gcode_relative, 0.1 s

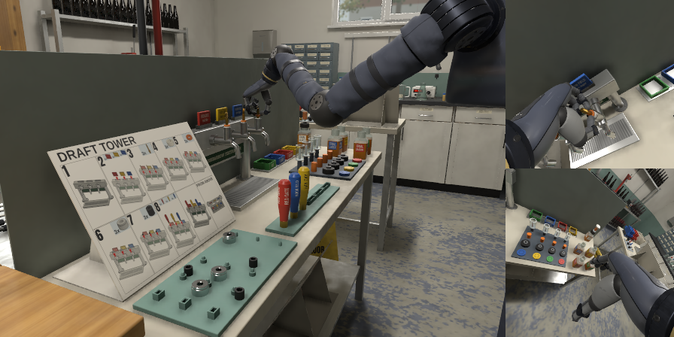R 420 -379 1226, 0 0 -100, 100 0 0, 96, tips 15 -12 123, 21 106 124, 4 106 125, -13 107 122, -28 104 102. L 697 194 1063, 1 -9 -100, -92 -39 3, 5, tips 18 -32 107, 18 -60 108, 6 -45 64, -10 -42 57, -22 -42 52. Base. Camera -282 1059 1233, 73 -63 -26, -65 -76 0

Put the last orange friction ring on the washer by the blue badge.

T2 G91 G1 X0.3 Y0.1 Z-1.6 A0.0 B0.0 C0.0 S1.1
T2 M100 (thumb) 0.0 1.0 0.9
T2 M100 (index) -0.4 -2.2 1.1
